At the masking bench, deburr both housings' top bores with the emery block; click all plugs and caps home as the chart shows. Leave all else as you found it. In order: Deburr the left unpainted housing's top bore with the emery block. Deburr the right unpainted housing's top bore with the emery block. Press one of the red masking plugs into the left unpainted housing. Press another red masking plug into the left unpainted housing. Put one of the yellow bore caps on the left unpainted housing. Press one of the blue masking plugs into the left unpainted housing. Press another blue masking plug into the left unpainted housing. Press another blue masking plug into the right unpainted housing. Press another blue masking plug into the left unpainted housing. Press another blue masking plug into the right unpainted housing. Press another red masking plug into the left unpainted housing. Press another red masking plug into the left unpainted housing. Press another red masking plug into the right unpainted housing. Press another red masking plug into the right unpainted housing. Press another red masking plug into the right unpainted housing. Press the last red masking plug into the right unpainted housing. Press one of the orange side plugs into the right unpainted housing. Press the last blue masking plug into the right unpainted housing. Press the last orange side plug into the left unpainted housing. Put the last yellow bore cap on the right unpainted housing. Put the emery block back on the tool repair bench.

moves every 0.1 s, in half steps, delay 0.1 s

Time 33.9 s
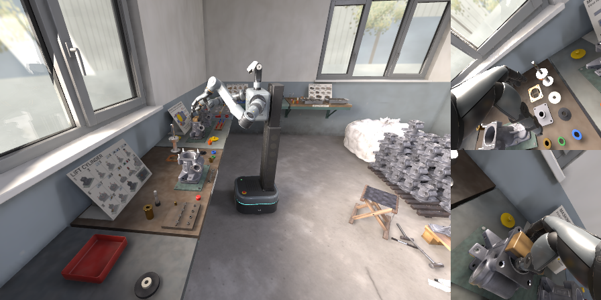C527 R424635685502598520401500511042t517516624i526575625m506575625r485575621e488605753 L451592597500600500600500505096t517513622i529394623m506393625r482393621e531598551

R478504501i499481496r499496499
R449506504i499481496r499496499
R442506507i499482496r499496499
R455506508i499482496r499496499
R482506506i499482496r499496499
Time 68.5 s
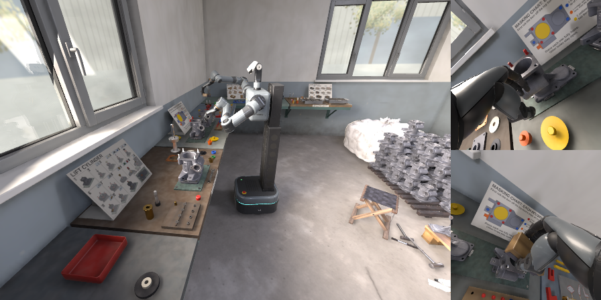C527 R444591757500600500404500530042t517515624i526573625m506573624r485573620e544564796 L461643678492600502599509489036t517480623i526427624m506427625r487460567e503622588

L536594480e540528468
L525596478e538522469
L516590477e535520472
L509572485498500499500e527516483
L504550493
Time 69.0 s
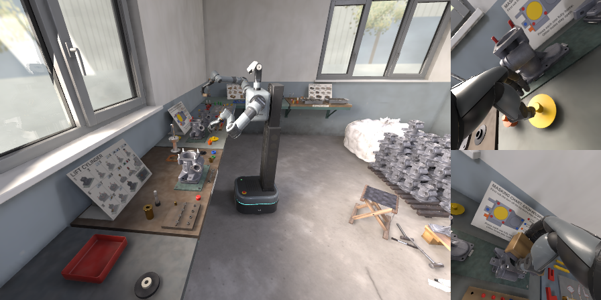C527 R443591757500600500405500530042t517515624i526573625m506573624r485573620e544564796 L467667673492600501599508489036t517480623i526427624m506427625r487460567e513629581

L501526498
hold
hold
Rt502534491i498482495
hold
hold
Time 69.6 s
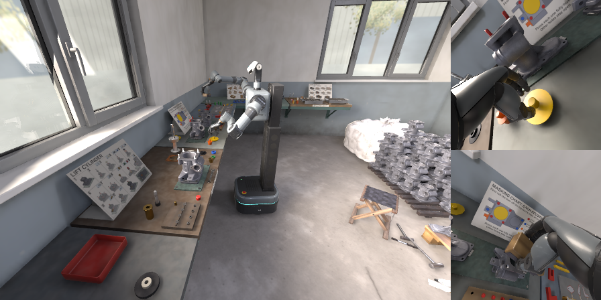C527 R443591757500600500405500530042t516514623i526573624m506573624r485573620e544564796 L467670673492600501599508489036t517480623i526427624m506427625r487460567e514630581

L500514500
L499526502t500498500i500502500m500503500
L502530501t500496500i500504500m500505500
L502526501t500496500i500504500m500505500
Lt500496500i500504500m500505500
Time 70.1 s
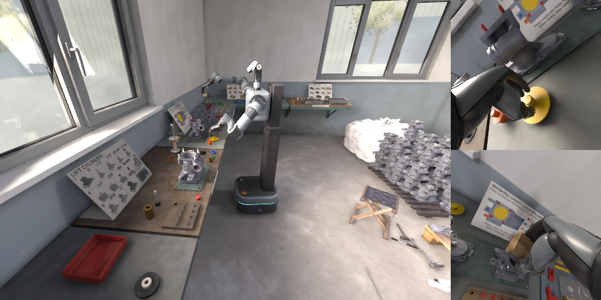C527 R443591757500600500405500530042t516514623i526573624m506573624r485573620e544564796 L467676673492600501599508489029t517476623i526430624m506431625r487460567e516631581

L502504501t500497500i500504500m500505500
Lt500497500i500504500m500505500
Lt500497500i500504500m500505500
Lt500497500i500504500m500505500
L500496500t500496500i500504500m500505500
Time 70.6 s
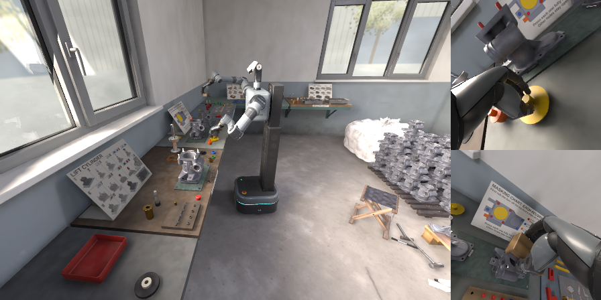C527 R443591757500600500405500530042t516514623i526573624m506573624r485573620e544564796 L467677673492600501599508489019t517473623i525436624m506438625r487460567e516632581

L500478500t500501500i500504500m500500499
L500456500i500505500m500499499e487486499
L499428502t501490498i500503499m500506498r500500499e477478503
L496404507t502479494i500506497m500511496r500500497e471476508
L493392512t502478493i499507497e464474518
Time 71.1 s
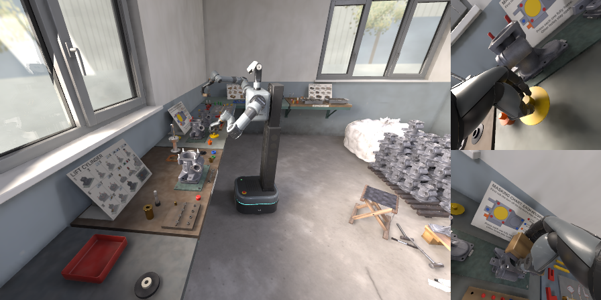C527 R443591757500600500405500530042t516514623i526573624m506573624r485573620e544564796 L467662674492600501599508489016t517472623i525439624m506440624r487460565e512628582

L489390514t502480494m500510496r500500497e458472526
L482394517t502480493i499509497r500500497e457468532
L470394519t502480494r500500497e454464537
L454404519t502479493m500512495r500500497e456460538
L435416519r500500497e458458538
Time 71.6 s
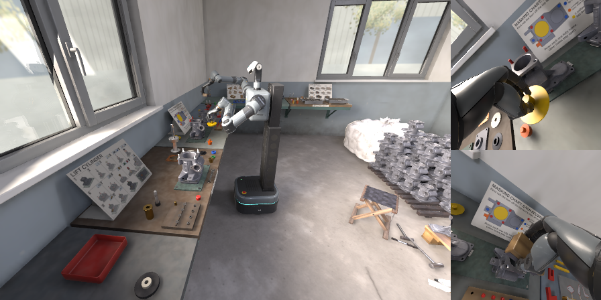C527 R444591757500600500405500530042t516514623i526573624m506573624r485573620e544564796 L460634678492600501599508489015t517471623i525439624m506440625r487460561e500619590

L417438522e464460536
L404460526t502478493i499510497r500499498e467462539
L398478529t502476492i499511496m500513494e472466542
L398490529t502475491r500499499e477470542
L409498527r500499499e481474540
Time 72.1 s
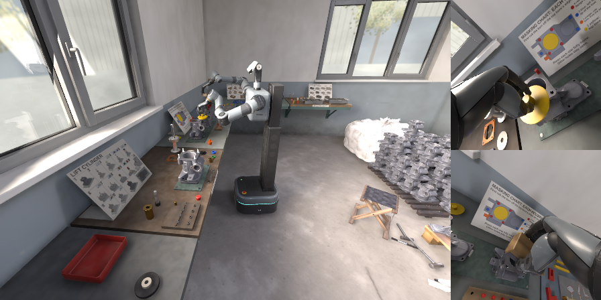C527 R443591757500600500405500530042t516514623i526573624m506573624r485573620e544564796 L434623685493600501599507489015t517470623i525439624m506440625r487459558e491608602

L431504521r500499499
L459520513
L486532503
L499526497
L502510497501500503500
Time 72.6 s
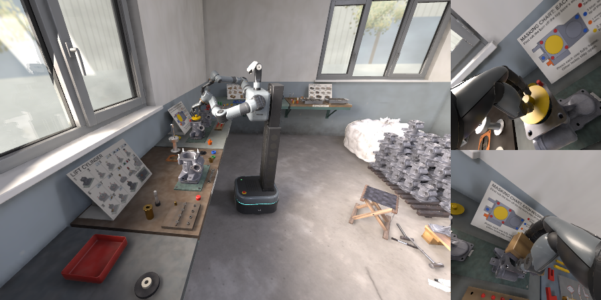C527 R443591757500600500405500530042t516514623i526573624m506573624r485573620e544564796 L424628688492600501599508489014t517470623i525439624m506440625r486458557e490608606

hold
hold
L497504501497500498500
L495510501494500494500
L496512502
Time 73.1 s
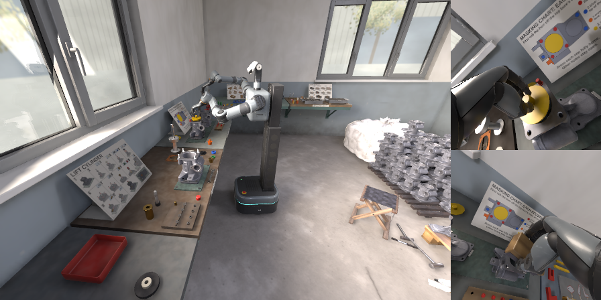C527 R443591757500600500405500530042t516514623i526573624m506573624r485573620e543564796 L424629688494600499599506489014t517470623i525439624m506440625r486458557e490608607

L500512500
L500512500
L501514498
Rt504535492r501496499 L501516498
L500516500
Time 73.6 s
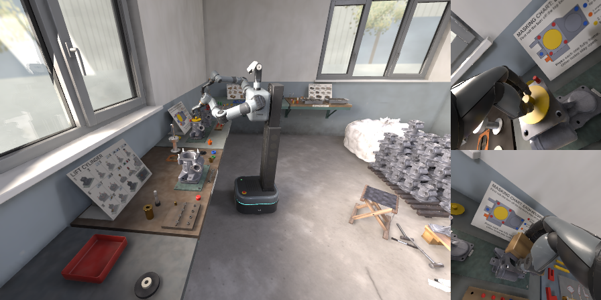C527 R443591757500600500405500530042t516514624i526573624m506573624r485573620e543564796 L424633688494600498599505489014t517470623i525439624m506440625r486458557e490609607

L500510500
hold
hold
L500516500
L500524500
L500532500
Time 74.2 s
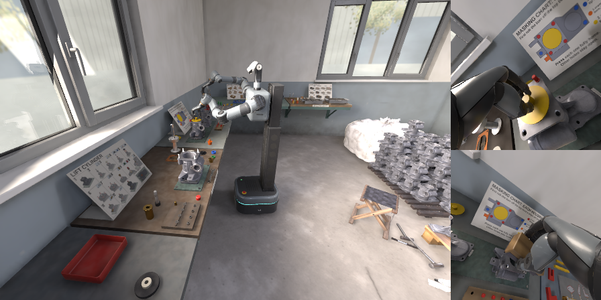C527 R444591757500600500405500530042t516514624i526573624m506573624r485573620e543564796 L424634688493600499599507489014t516470623i525439624m506440624r486458557e491610607

L498536499
L498536499
L498534499
L498520499
L497508498
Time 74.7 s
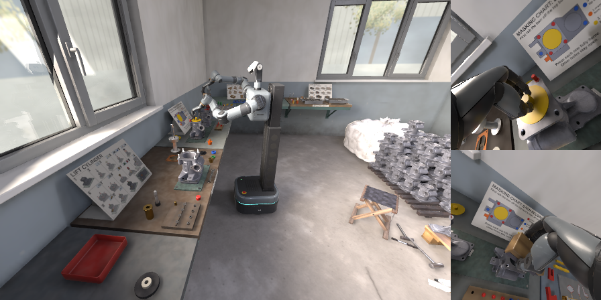C527 R444591757500600500404500530042t516514624i526573624m506573624r485573620e544564796 L424634688493600499599507489014t516470623i525439624m506440624r486458557e491610607

L498500499
L498494499
L498494499
hold
hold
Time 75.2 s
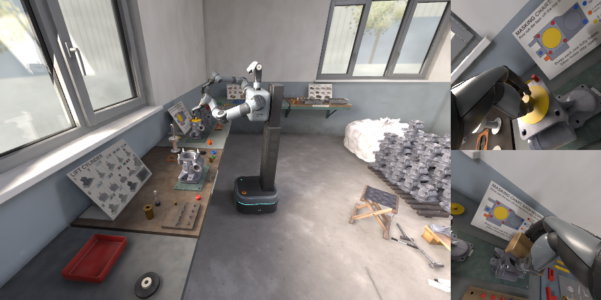C527 R443591757500600500405500530042t516514624i526573624m506573624r485573620e544564796 L424634688495600498599505489014t517471623i525439624m506440624r486458557e491610607

L498500499
L498506499e498494499
L500514500
L498524499
L498534499
L498540499
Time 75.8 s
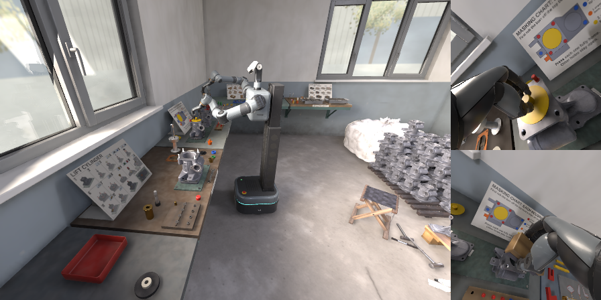C527 R444591757500600500405500530042t516514624i526573624m506573624r485573620e544564796 L424634688493600499599507489014t517470623i525439624m506440624r486458557e491610607

L498540499
L498538499
L498522499
L497506498
L498498499
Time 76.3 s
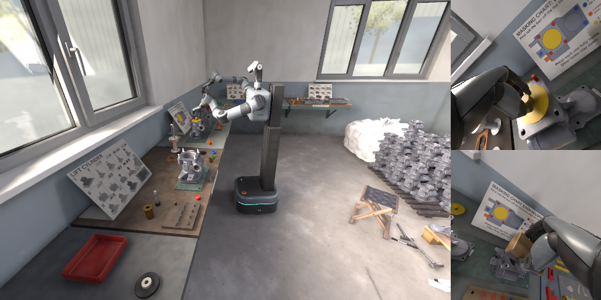C527 R444591757500600500405500530042t516514624i526573624m506573624r485573620e544564796 L424634688493600499599507489014t516470623i525439624m506440624r486458557e491610607

L498490499
Rt503535491 L498490499
hold
hold
L500496500t501487496i500505498m500506497
L500500500t500501500i500501500m500501500
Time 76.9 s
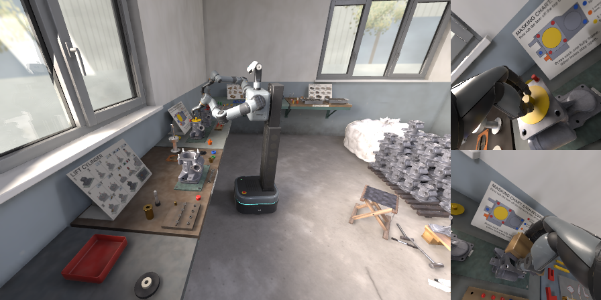C527 R443591757500600500405500530042t516514624i526573624m506573624r485573620e544564796 L424634688494600498599505489015t517471623i525439624m506440624r486458557e491609607

L500500500500500500500i500499500m500499500
Lt500501500i500498500m500498500
L500502500t500501500i500498500m500498500
L500498500t500502500i500497500m500497500
L500486500t500507500i501491501m500489500r500501504
L501470498t500508500i501491501m500489500r500501505
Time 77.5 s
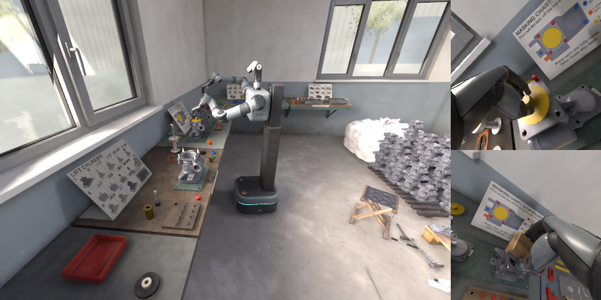C527 R443591757500600500405500530042t516514624i526573624m506573624r485573620e544564796 L424633688495600498599505489023t517475624i525435624m506436625r486458557e491609607

L503460495500498500500t500505500i501493500r500501505
L503454490500494500500r500501505
L507440485500492500500m500499500r500501505e490470497
L508422479500488500500i500499500
L508418475500486500500t500499500
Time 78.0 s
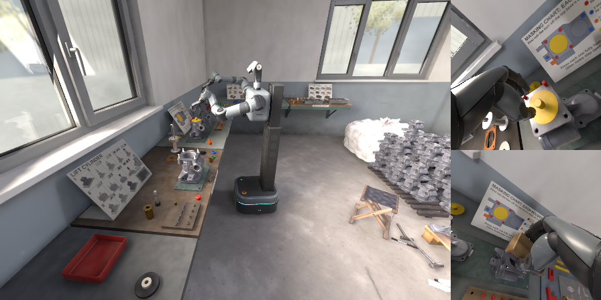C527 R443591757500600500405500530042t516514624i526573624m506573624r485573620e544564796 L425618685494600498600506495038t517481623i526426624m506426625r487460566e488602607

L509420477500488500500
L508438484499492502500
L505456489
L501478494
hold
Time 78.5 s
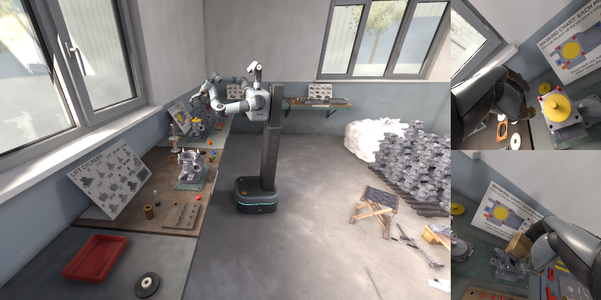C527 R443591757500600500405500530042t516514624i526573624m506573624r485573620e544564796 L426603681493600498600507501038t517480623i526426624m506426625r487460566e487597607

hold
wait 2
B500500504
L501500498 B500500512
B500500523
B500500533
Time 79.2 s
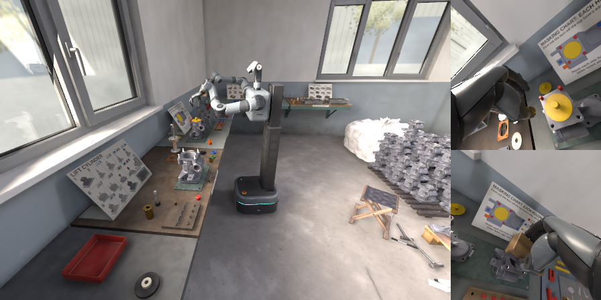C527 R442591755500600500404500528042t516514624i526573624m506573624r485573620e540564795 L426603678494600497600506503038t517480623i526426624m506426625r487460566e489597605

R499498495 L499500495 B500500541
B500500549
B500500555
R501498498 L501500498 B500500561
L502500497500498500500 B500500566
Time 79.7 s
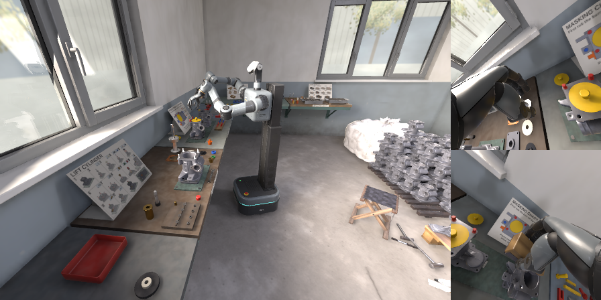C527 R430591729500600500401500511042t516514624i526573624m506573624r485573620e517565786 L427603652494600496598506521038t517480623i526426624m506426625r487460566e503597589

B500500572
B500500577
B500500580
R501498498 B500500582
L503498499 B500500583
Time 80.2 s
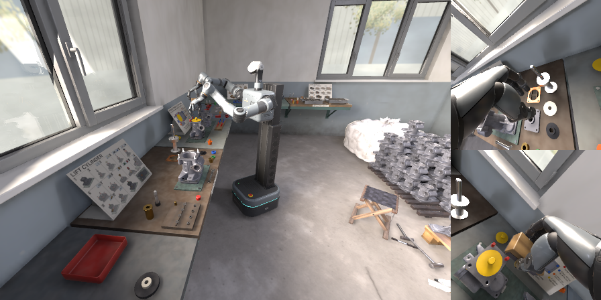C527 R420591686500600500402500483042t516514624i526573624m506573624r485573620e487566764 L440603611496600495588506548038t517480623i526426624m506426625r487460566e530597572

B500500583
B500500581
B500500579
B500500577
B500500573
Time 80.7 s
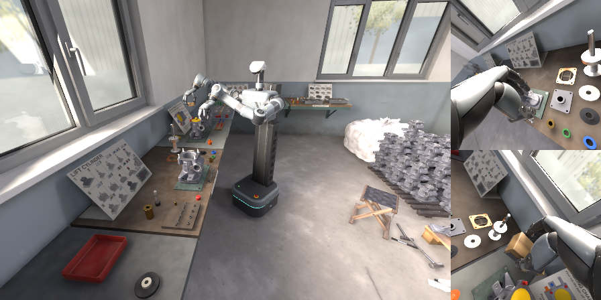C527 R423591642500600500410500456042t516514624i526573624m506573624r485573620e468566739 L462603575497600494571506570038t517480623i526426624m506426625r487460566e557597563

B500500567
Rt502535491 B500500561
L499500502 B500500554
B500500547
B500500539
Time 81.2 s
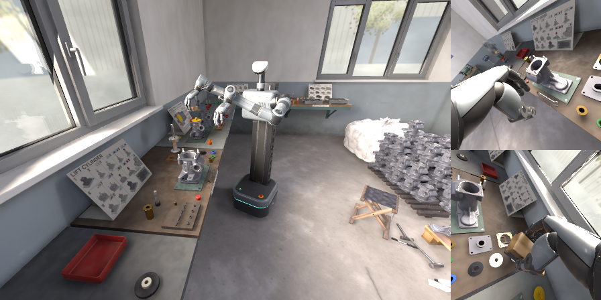C527 R436591603500600500424500434042t516514624i526573624m506573624r485573620e454566706 L492603549499600493551506586038t517480623i526426624m506426625r487460566e588597562

R501500503 B500500530
R500500504 L498498503 B500500521
R498498503 B500500513
R498498503 L498500503500502500500 B499500505
B492500500
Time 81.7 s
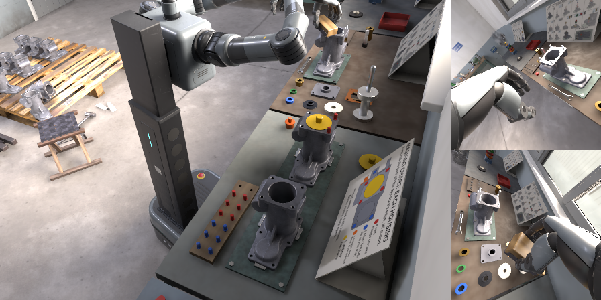C542 R588663611500600500591500542042t515514624i526573624m506573624r485573620e541636514 L550675678503600506428506431038t517480623i526426624m506426625r487460566e455668692

B481500499
B469500499
B458500499
B449500499
B442500499
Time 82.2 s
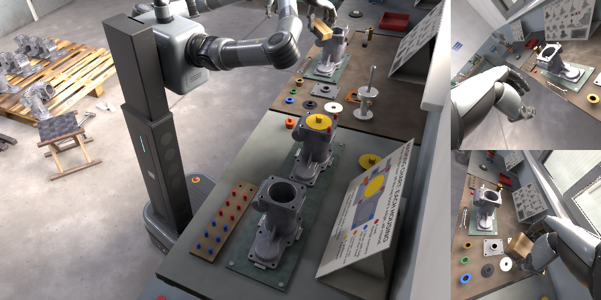C542 R578663600500600499591500542042t515514624i526573624m506573624r485573620e528636501 L540675667503600506427506432038t517480623i526426624m506426625r487460566e443669679

B437500499
B435500499
B435500500
B438500500
B442500500
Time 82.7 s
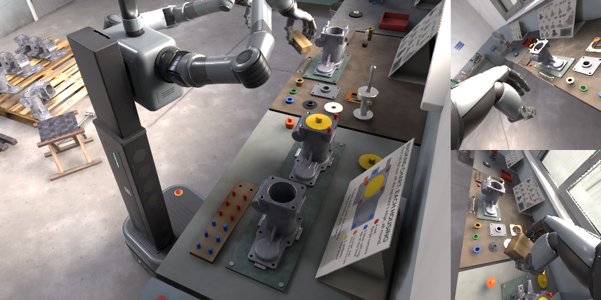C542 R553663575500600500591500542042t515514624i526573624m506573624r485573620e503636477 L515675643503600506427506432038t517480623i526426624m506426625r487460566e419669655

B449500500
B458500500
Rt504535491r501496500 B470500500
B481500500
B493500499
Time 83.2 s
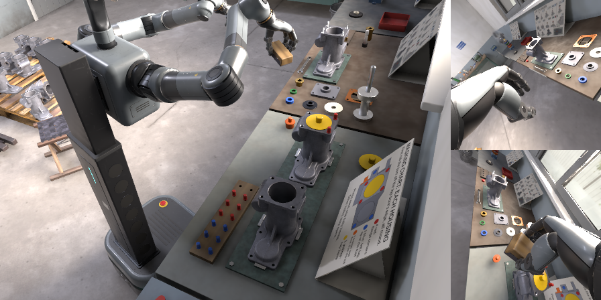C542 R536663558500600500591500542042t516514624i526573624m506573624r485573621e489636462 L498674626503600506427507432038t517480623i526426624m506426625r487460566e404669640

B499500496
B501500490
B500500482
L497496495 B500500475
R497496493t504535491r501495499 L497496493 B500500468
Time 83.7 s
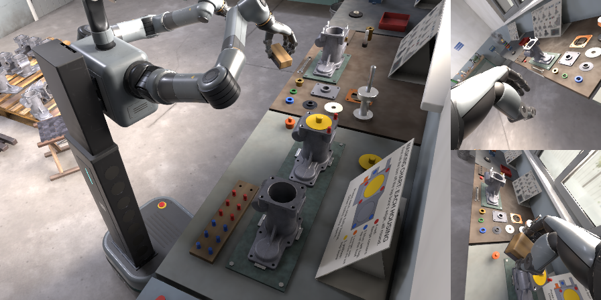C542 R538663553500600499592500539042t516514624i526573624m506573624r485573621e485636457 L502675622503600506425506435038t517480623i526426624m506426625r487460566e409669639

L501498496 B500500462
B500500456
R500500498 B500500451
B500500446
L499498496 B500500441
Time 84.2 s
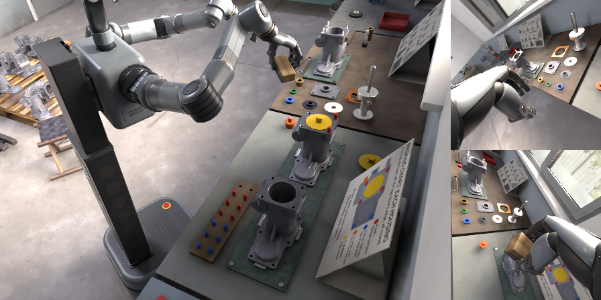C542 R539663527500600499597500523042t516514624i526573624m506573624r485573621e470634440 L515675601504600505415506448038t517480623i526426624m506426625r487460566e427668632

B500500436
B500500430
R500500498 B500500427
B500500423
B500500420
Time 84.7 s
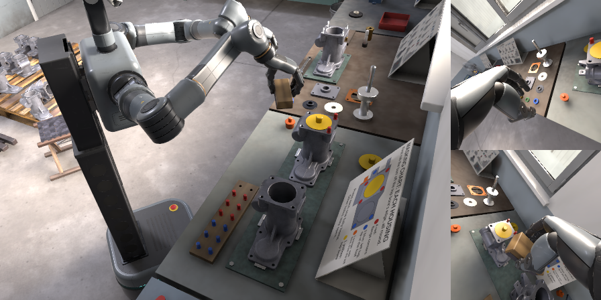C542 R533663487500600500600500498042t516514624i526573624m506573624r485573621e443634420 L529675565505600504405506471038t517480623i526426624m506426625r487460566e452668617

B500500418
B500500416
B500500415
B500500415
L498498500 B500500415
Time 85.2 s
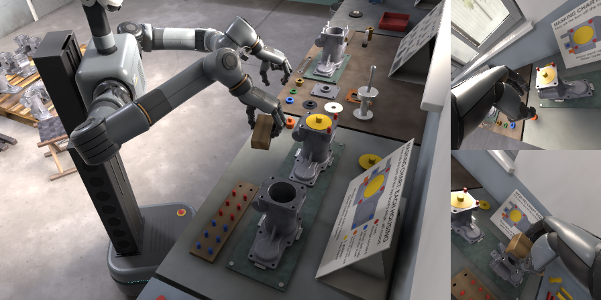C542 R513663443500600500595500468042t516514624i526573624m506573624r485573621e406634407 L532675518506600502400506501038t517480623i526426624m506426625r487460566e475668590

B500500414
B500500415
B500500417
B500500419
B500500421
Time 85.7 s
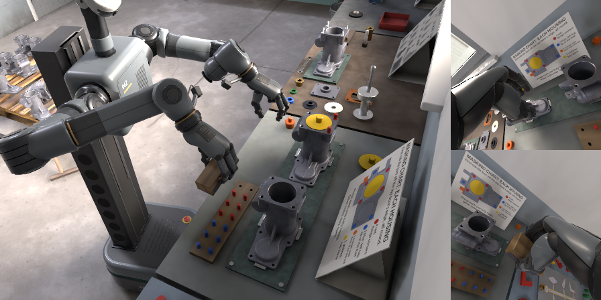C542 R479663406500600500580500440042t516514624i526573624m506573624r485573621e367634405 L521675472507600500406506532038t517480623i526426624m506426625r487460566e489668558

B500500425
L500500502 B500500429
B500500434
B500500438
R502498502 B500500443
